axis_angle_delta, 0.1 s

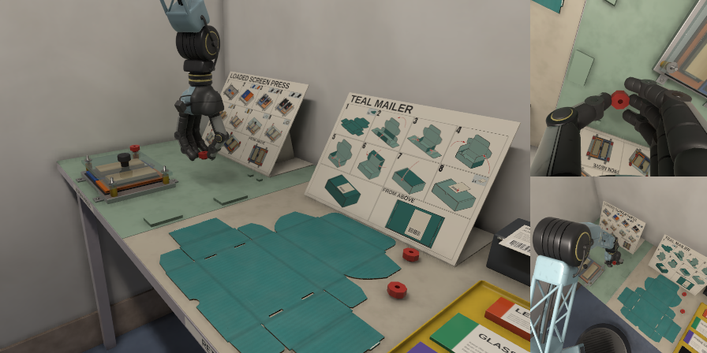R 654 -370 112, 0 -1 -100, 50 87 0, 25, tips 0 -23 175, 30 17 177, 0 25 179, -30 18 176. Base. Camera -362 -499 435, 93 -3 -37, -3 -100 1

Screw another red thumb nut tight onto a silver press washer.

position: 1.1 7.6 0.0; rotation: 0.04 0.03 1.00 13.5; gripper: 1.0; thumb: 0.0 0.7 -0.2; index: 0.0 0.1 0.1; middle: 0.0 -1.1 -0.3; ring: 0.0 0.0 0.0
base: 0.0 0.0 0.0
